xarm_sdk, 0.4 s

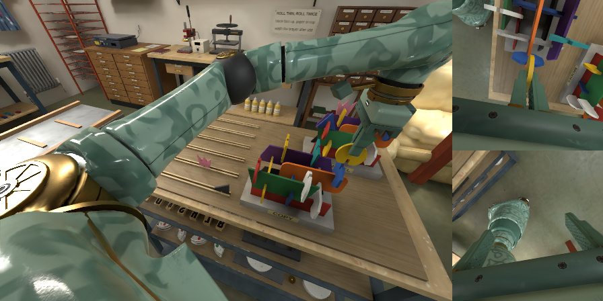R 354 -290 293, 0 0 -100, 0 -100 0, 110. L 537 75 265, 1 0 -100, 90 43 0, 5. Base. Head 46 41. Camera 118 61 521, 52 54 -66, 72 -69 0
right.set_servo_cartesian([353.9, -289.5, 292.7, -180.0, 0.1, 0.0])
right.set_gripper_position(850)
left.set_servo_cartesian([537.0, 74.7, 265.1, 179.8, 0.3, 115.3])
left.set_gripper_position(42)
base.move(0.0, 0.0, 0.0)
head.move(46.0, 40.9)

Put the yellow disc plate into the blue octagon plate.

right.set_servo_cartesian([353.9, -289.6, 292.7, -180.0, 0.0, 0.0])
left.set_servo_cartesian([538.1, 76.7, 257.7, 180.0, -0.2, 115.3])
left.set_gripper_position(0)
base.move(0.1, 0.0, 0.0)
